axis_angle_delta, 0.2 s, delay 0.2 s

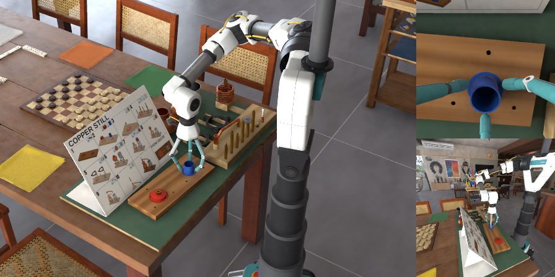R 395 -146 64, -1 0 -100, -74 -68 1, 52, tips 0 -33 200, 28 16 200, -28 16 200. Base. Camera -121 1396 1496, 22 -75 -63, -96 -28 0

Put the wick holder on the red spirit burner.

position: 0.0 -3.1 6.7; gripper: 3.9; thumb: 0.0 0.9 0.0; index: -0.8 -0.4 0.0; middle: 0.7 -0.4 0.0
base: 0.0 0.0 0.0
